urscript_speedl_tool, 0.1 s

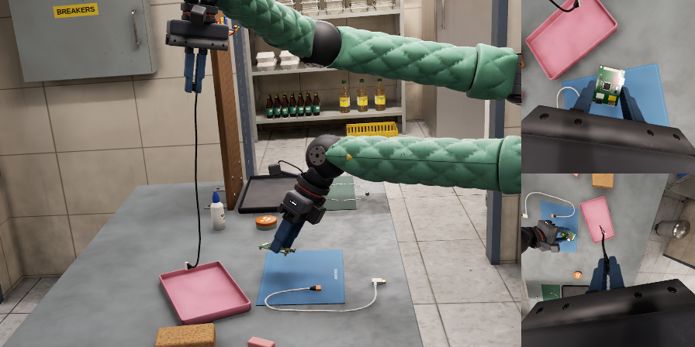R -147 208 1224, -18 98 -10, -93 -21 -29, 7. L -3 549 1220, -50 86 0, 44 26 86, 44. Camera 618, -3 31 95, 100 8 0

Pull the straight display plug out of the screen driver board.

speedl(in_tool([-0.001, -0.009, 0.015, 0.00, 0.00, 0.00]), a=5) # right
rq_move(255) # right
speedl(in_tool([-0.008, -0.033, 0.051, -0.30, -0.32, -0.70]), a=5) # left
rq_move(185) # left
